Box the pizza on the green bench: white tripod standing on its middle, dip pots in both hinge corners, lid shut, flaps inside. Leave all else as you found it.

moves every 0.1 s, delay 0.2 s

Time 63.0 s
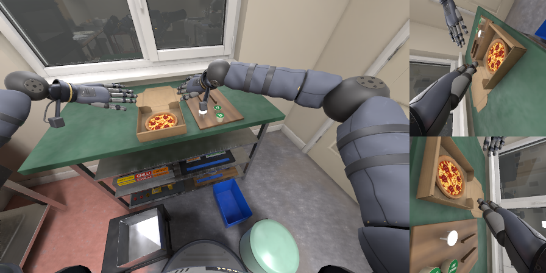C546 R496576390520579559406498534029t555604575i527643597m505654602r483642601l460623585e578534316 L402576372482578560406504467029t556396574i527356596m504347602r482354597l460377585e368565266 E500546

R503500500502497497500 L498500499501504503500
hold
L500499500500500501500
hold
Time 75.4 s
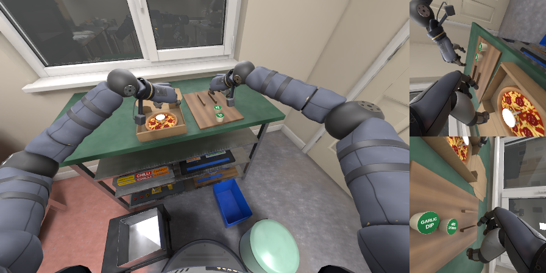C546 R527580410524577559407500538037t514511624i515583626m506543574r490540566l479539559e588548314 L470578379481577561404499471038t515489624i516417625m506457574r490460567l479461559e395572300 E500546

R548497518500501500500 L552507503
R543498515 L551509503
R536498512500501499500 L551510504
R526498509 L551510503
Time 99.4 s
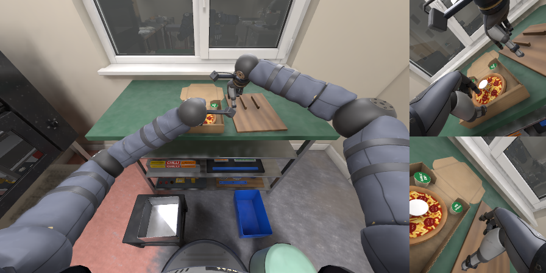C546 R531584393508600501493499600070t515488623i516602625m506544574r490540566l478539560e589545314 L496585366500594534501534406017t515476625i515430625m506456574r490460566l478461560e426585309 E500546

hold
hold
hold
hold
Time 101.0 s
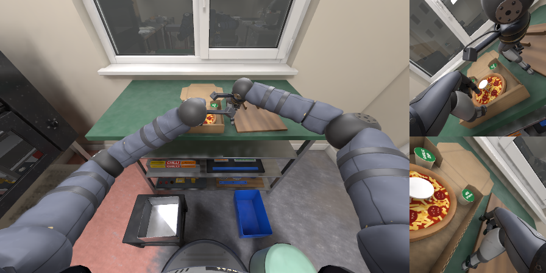C546 R533603394509600501493500600070t515488623i516602625m506544574r490540566l478539560e590555313 L496585366500594534501534406017t515476625i515430625m506456574r490460566l478461560e426585309 E500546

R528499514500500496500i499505498
R531500517500500495500t497501500i498506498
R531500518500501495500i498507497
R530500517501501495500
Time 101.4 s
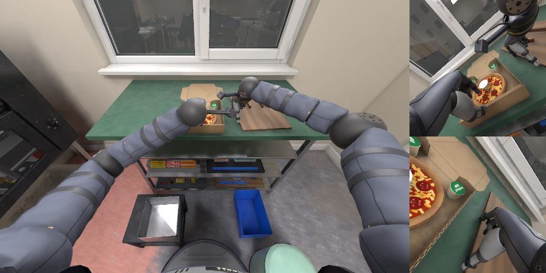C546 R544603399514599501492500600070t517487623i516602625m506544574r490540566l478539560e592554313 L496585366500594534501534406017t515476625i515430625m506456574r490460566l478461560e426586309 E500546

R529500516501500494500i498505498
R529500516501500494500t498500500
R528500515501500495500
R523500512500501497500i499503499
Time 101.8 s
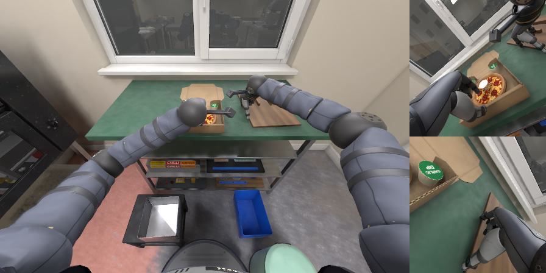C546 R558603407523597502493500600073t515487623i515608623m506544574r490540566l478539560e591554313 L496585366500594534501534406017t515476625i515430625m506456574r490460566l478461560e426586309 E500546

R515499509500501498500t498501500i499501499
R502495504i499500500e496495502
R492489501e495491503
R486478499i500501500
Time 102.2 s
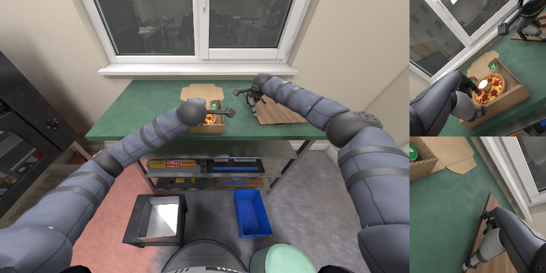C546 R563602410525597501494500600072t514488623i514606623m506544574r490540566l478539560e589553314 L496585365500594534501534406017t515476625i515430625m506456574r490460566l478461560e426586309 E500546

R484469498t501500500i501499500
R485467499i501498501
R487472499
R490479499
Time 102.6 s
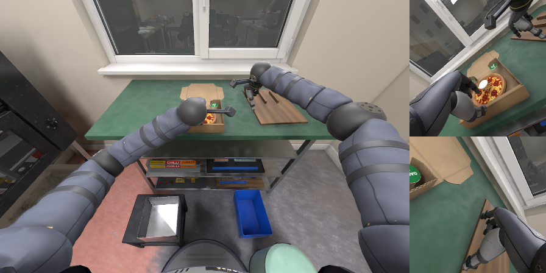C546 R557590410525597502494500600072t514488623i515606623m506544574r490540566l478539560e586547315 L496584366500594534501534406017t515476625i515430625m506456574r490460566l478461560e426585310 E500546

R494486499
R497493500
R499498500
hold
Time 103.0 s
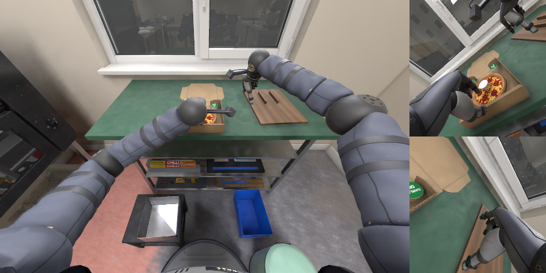C546 R554583410525597502494500600071t515488623i515606624m506544574r490540566l478539560e584544316 L496584366500594534501534406017t515476625i515430625m506456574r490460566l478461560e426585310 E500546

hold
hold
hold
hold
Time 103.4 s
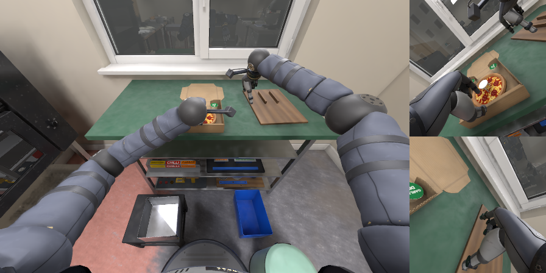C546 R554583410525597502494500600071t515488623i515606624m506544574r490540566l478539560e584544316 L496584366500594534501534406017t515476625i515430625m506456574r490460566l478461560e426585310 E500546

hold
hold
hold
hold
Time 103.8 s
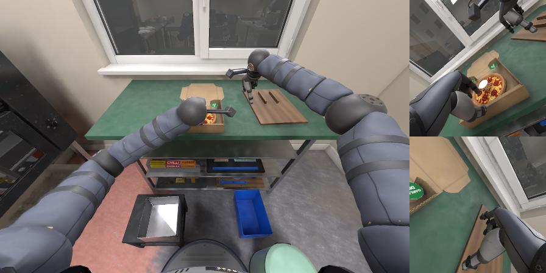C546 R554583410525597502494500600071t515488623i515606624m506544574r490540566l478539560e584544316 L496584366500594534501534406017t515476625i515430625m506456574r490460566l478461560e426585310 E500546

hold
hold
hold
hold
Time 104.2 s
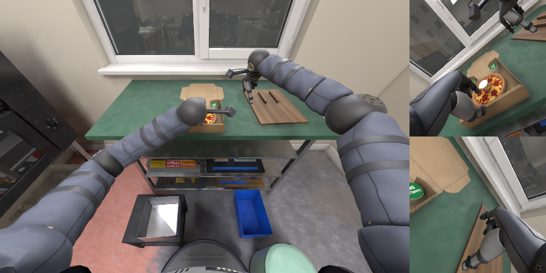C546 R554583410525597502494500600071t515488623i515606624m506544574r490540566l478539560e584544316 L496584366500594534501534406017t515476625i515430625m506456574r490460566l478461560e426585310 E500546

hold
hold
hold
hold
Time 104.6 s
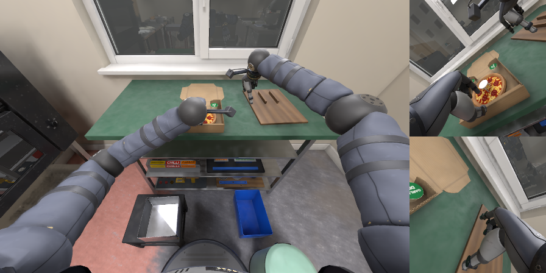C546 R554583410525597502494500600071t515488623i515606624m506544574r490540566l478539560e584544316 L496584366500594534501534406017t515476625i515430625m506456574r490460566l478461560e426585310 E500546

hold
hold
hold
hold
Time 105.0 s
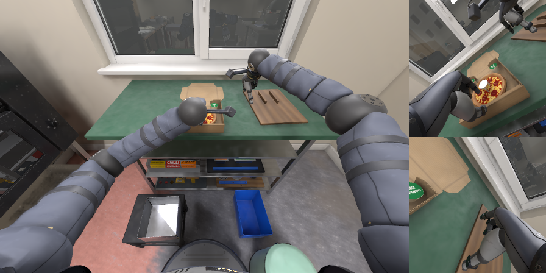C546 R554583410525597502494500600071t515488623i515606624m506544574r490540566l478539560e584544316 L496584366500594534501534406017t515476625i515430625m506456574r490460566l478461560e426585310 E500546

L500507500499500500500t500497499i500501500
L500514500497500500500t500492498i500505499m500500498r500500498l500500499
L500518501497500500500t500498499i499500500m499500500r500499500l501500500
L500518501497500500500t500496499i500503499m500500499r500500499l501500499
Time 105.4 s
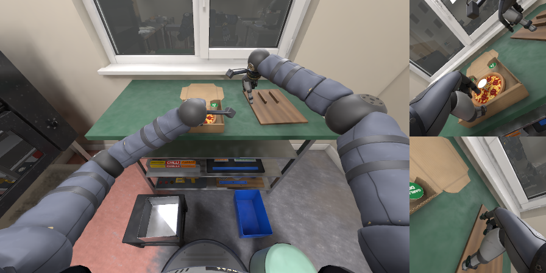C546 R554583410525597502494500600071t515488623i515606624m506544574r490540566l478539560e584544316 L496588366500595531501531405012t515471623i515433625m507456573r490460565l478461559e426587309 E500546

L499517500497500500500t500504501i500499501m500500501r500500501l500500501
L499513500498500500500
L500507500499500500500
hold
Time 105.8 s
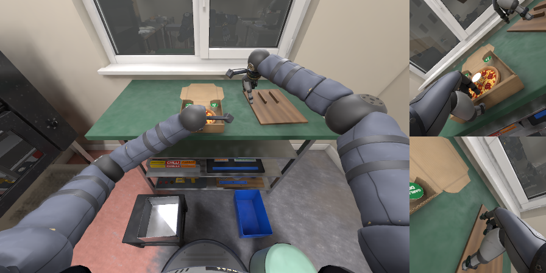C546 R554583410525597502494500600071t515488623i515606624m506544574r490540566l478539560e584544316 L496595366500596528501528404015t515474624i515432625m506457574r490460566l478461560e426590307 E500546

hold
Lt500496500i500505500
Lt500495500
Lt500495500i500506500
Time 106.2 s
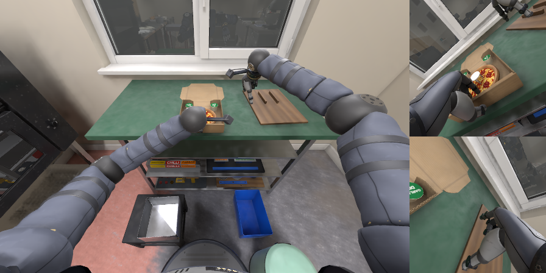C546 R554583410525597502494500600071t515488623i515606624m506544574r490540566l478539560e584544316 L496595366500596528501528404014t515474624i515433626m506457574r490460566l478461560e426590307 E500546

Lt500496500i500506500
Lt500496500i501506500
Lt500496500i501506500
Lt500496500i501506500
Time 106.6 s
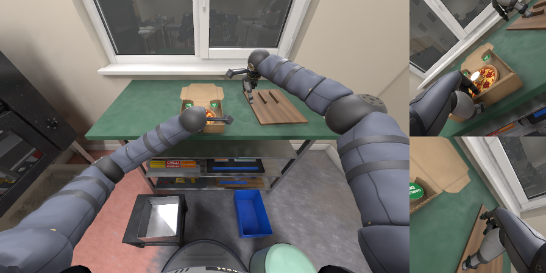C546 R554583410525597502494500600071t515488623i515606624m506544574r490540566l478539560e584544316 L496595366500596528501528404005t515468624i516440626m506457574r490460566l478461560e426590307 E500546

Lt500496500i500501499
Lt500499500i500502499
Lt500496498i501508497m500500499r500500499l501500499
Lt501491497i502513496m500500497r500500497l501500497
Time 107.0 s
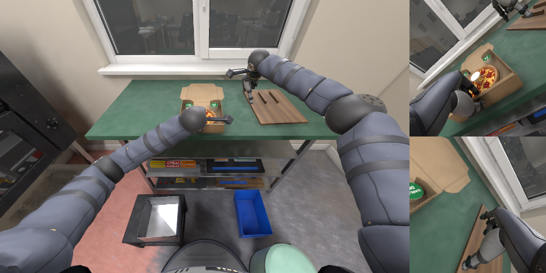C546 R554583410525597502494500600071t515488623i515606624m506544574r490540566l478539560e584544316 L496595366500596528501528404001t515465625i516442626m506456574r490460566l478461560e426590307 E500546

Lt501488496i503516495
Li502514495m500500497r500500497l501500497
Lm500500497r500500497l501500497
Lm500500497
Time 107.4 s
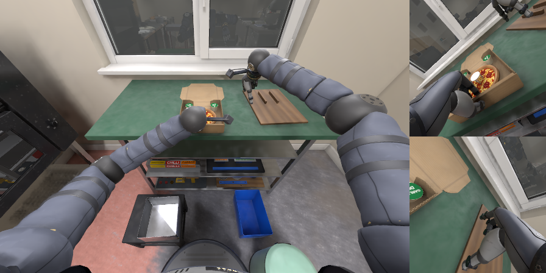C546 R554583410525597502494500600071t515488623i515606624m506544574r490540566l478539560e584544316 L496595366500596528501528404000t515465624i516445626m506456571r490460563l479461556e426590307 E500546

Lt501487496m500500497r500500497l500500498
Lm500500497r500500497l500500498
hold
L500500497m500500497r500499498l500499498
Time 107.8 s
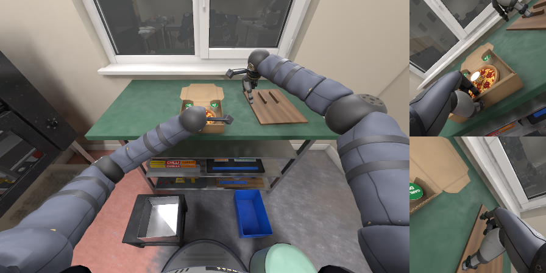C546 R554583410525597502494500600071t515488623i515606624m506544574r490540566l478539560e584544316 L496595366500596528501528404000t515465624i516445626m506456567r491460559l479461554e426590307 E500546

L500500491
L500500485e496500498
L500500481t501488496m500499498r499499499l500499499
L500499479
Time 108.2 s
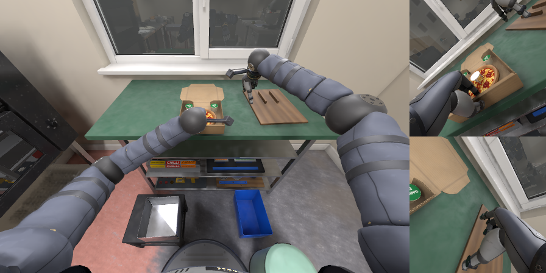C546 R554583410525597501494500600071t515488623i515606624m506544574r490540566l478539560e584544315 L496596362500596528501528404000t515464624i516444626m507456565r491459558l479460552e425590306 E500546

L500500478
L500500479r500499499l500499499
L500499479
L500499479
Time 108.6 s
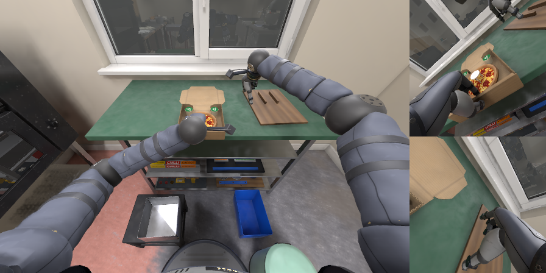C546 R554584410525597501494500600071t515488623i515606624m506544574r490540566l478539560e584544316 L496596353500596528501528404000t515464624i516444626m507455563r490458557l478459551e424593305 E500546

L500500479
L500500480
L500499483
L500499488
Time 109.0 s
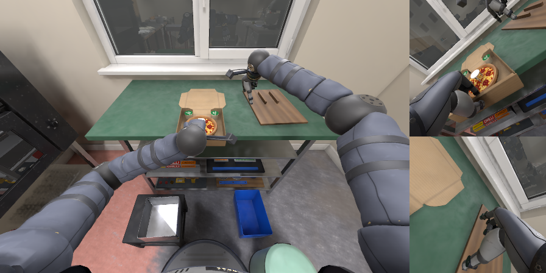C546 R554584410525597501494500600071t515488623i515606624m506544574r490540566l478539560e584544316 L496596343500596528501528404000t515464624i516444626m507455563r490458556l478458551e425595304 E500546

L500500494
hold
hold
hold
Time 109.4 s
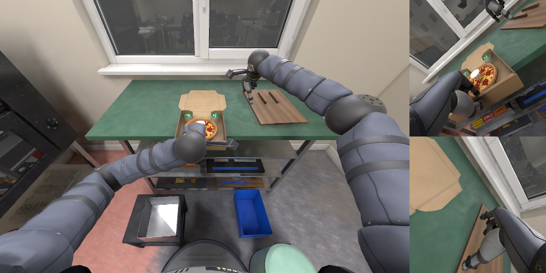C546 R554584410525597502494500600071t515488623i515606624m506544574r490540566l478539560e584544316 L496596341500596528501528404000t515464624i516444626m507455563r490458556l478458551e425595303 E500546

hold
hold
hold
hold
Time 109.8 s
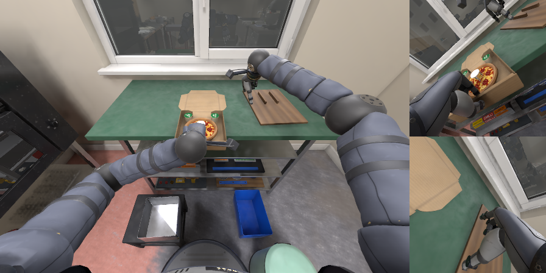C546 R554584410525597502494500600071t515488623i515606624m506544574r490540566l478539560e584544316 L496596341500596528501528404000t515464624i516444626m507455563r490458556l478458551e425595303 E500546

Lt501491497i502511496r500499500
Lt501496499i501504499
Lt500501500i500499500r500501500
Lt500502500i500498500r500501500
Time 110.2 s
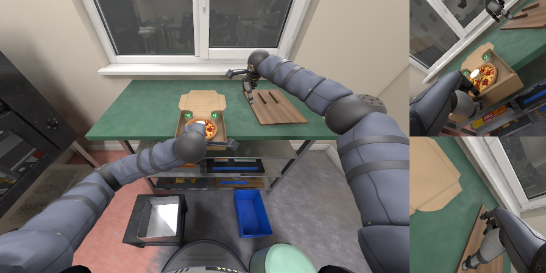C546 R554584410525597502494500600071t515488623i515606624m506544574r490540566l478539560e584544316 L496596341500596528501528404000t515464624i516444626m507455563r490457556l478458551e425595303 E500546

Lt500503500i499497500
Lt500504500i499496500
Lt500507500i499492499m500499503r500502502l500501501
Lt500504500i499494499m500500505r500501506l501502505
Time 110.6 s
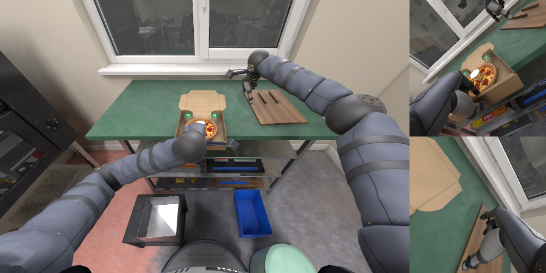C546 R554584410525597502494500600071t515488623i515606624m506544574r490540566l478539560e584544316 L496596341500596528501528404005t515468624i516441626m507455563r490458556l478458551e425595303 E500546

Lm500501505r500501505l500502504
Li500499500m500502507l501501506
L500499500m500502505r500500502
L500496500502501500500r500500502l501501504
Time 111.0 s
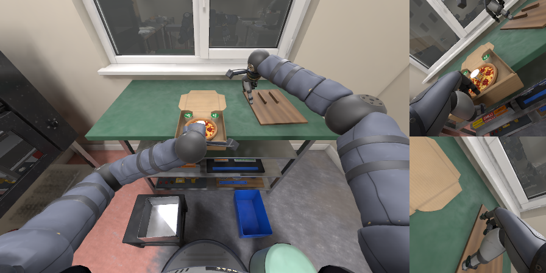C546 R554584410525597502494500600071t515488623i515606624m506544574r490540566l478539560e584544316 L496596341500596528501528404011t515472624i515435625m507456569r490460561l478460555e425595303 E500546

L500491499504501500500m499500502r500500502l500500502
L500486498507500500500r500500502e498492505
L501482498509500500500m500499502r500500502
L500482498509501500500r500500502
